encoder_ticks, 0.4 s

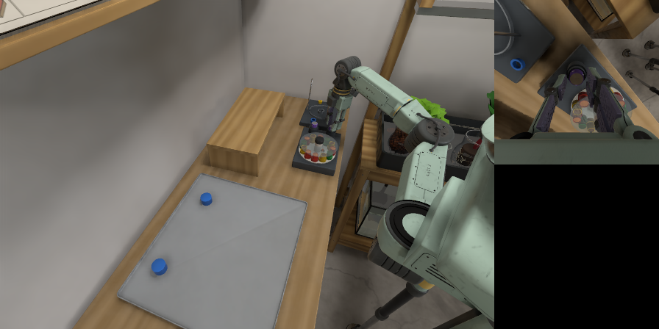R joints 84 101 -82 68 -82 102 99, 630 -467 105, 0 0 -100, -92 39 0, 35. Torso joints 618. Base. Camera 295 427 762, 49 -51 -71, -74 -67 -3
3004,3201,1118,2823,1113,3204,3174,35,618,0,0,2048

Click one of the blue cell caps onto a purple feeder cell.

2982,3254,1154,2850,1161,3249,3235,55,618,0,0,2048
